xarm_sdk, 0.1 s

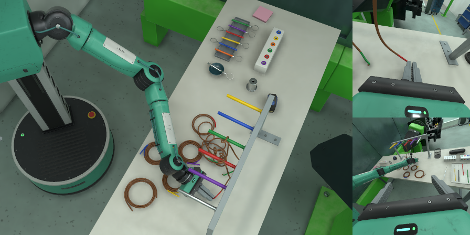R 549 -28 1291, 20 88 -44, 93 -31 -20, 110. L 766 615 880, 65 54 -53, 64 -77 1, 4. Camera 1164 370 2454, -44 13 -89, 31 95 -1
right.set_servo_cartesian([549.5, -28.0, 1291.2, -155.7, -61.4, 50.1])
right.set_gripper_position(850)
left.set_servo_cartesian([766.2, 614.8, 880.4, 179.4, -58.0, 40.2])
left.set_gripper_position(28)

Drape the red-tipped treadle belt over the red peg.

right.set_servo_cartesian([549.3, -27.5, 1291.2, -155.8, -61.5, 50.1])
left.set_servo_cartesian([746.3, 637.0, 870.3, 179.5, -57.9, 40.1])
left.set_gripper_position(2)
